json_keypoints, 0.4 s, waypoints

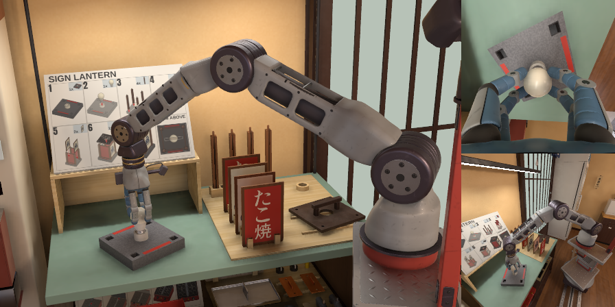R 926 -186 908, 0 0 -100, -53 85 0, 31, tips 19 -24 146, 18 23 146, -18 23 146, -18 -24 146. Base. Camera 372 1147 1621, 20 -91 -36, -98 -20 -3
{"arm": {"points": [926.0, -186.0, 1027.8, 939.1, -208.0, 907.8, 912.0, -164.5, 907.8], "thumb": [18.7, -24.3, 146.2], "index": [18.4, 23.0, 146.3], "middle": [-18.4, 23.0, 146.3], "ring": [-18.4, -24.3, 146.4]}, "base": [0.0, 0.0, 0.000]}

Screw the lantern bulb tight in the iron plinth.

{"arm": {"points": [925.6, -186.4, 1026.8, 919.0, -202.8, 906.8, 932.1, -169.6, 906.8], "thumb": [18.8, -16.3, 143.2], "index": [18.4, 11.0, 142.3], "middle": [-18.4, 10.0, 142.3], "ring": [-18.4, -10.3, 142.4]}}
